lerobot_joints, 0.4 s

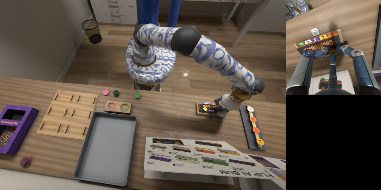R joints -32 56 43 80 -41 61 42, 360 463 51, 1 -1 -100, 75 66 0, 16, tips 0 -16 146, 14 8 145, -15 6 146. Torso joints 514. Base. Camera 682 81 746, -47 -8 -88, -12 99 -2
{"j1.pos": -31.7, "j2.pos": 56.2, "j3.pos": 43.3, "j4.pos": 79.8, "j5.pos": -41.4, "j6.pos": 60.6, "j7.pos": 41.8, "grip.pos": 11, "thumb_x.pos": 0.0, "thumb_y.pos": -16.1, "thumb_z.pos": 146.4, "index_x.pos": 14.2, "index_y.pos": 8.0, "index_z.pos": 144.8, "middle_x.pos": -14.7, "middle_y.pos": 6.4, "middle_z.pos": 146.1, "t1.pos": 514.2, "forward.pos": 0.0, "left.pos": 0.0, "turn_left.pos": 0.0}

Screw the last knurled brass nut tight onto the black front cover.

{"j1.pos": -32.4, "j2.pos": 55.9, "j3.pos": 42.3, "j4.pos": 79.6, "j5.pos": -40.7, "j6.pos": 60.3, "j7.pos": 83.8, "grip.pos": 1, "thumb_x.pos": 0.0, "thumb_y.pos": -9.6, "thumb_z.pos": 143.7, "index_x.pos": 8.5, "index_y.pos": 4.9, "index_z.pos": 142.9, "middle_x.pos": -7.7, "middle_y.pos": 4.7, "middle_z.pos": 143.5, "t1.pos": 513.1, "forward.pos": 0.1, "left.pos": 0.1, "turn_left.pos": 0.0}
